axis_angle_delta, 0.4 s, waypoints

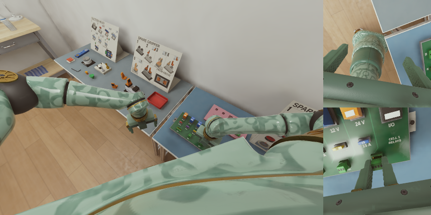R 211 -297 59, 0 0 -100, -82 -57 0, 19. L 348 -8 157, 0 0 -100, 0 -100 0, 110. Base. Camera 85 -21 701, 54 -17 -83, -30 -96 0

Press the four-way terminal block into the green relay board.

right position: 0.0 -0.1 -1.1; gripper: 0.0
left position: 0.0 0.0 0.0
base: 0.0 0.0 0.0
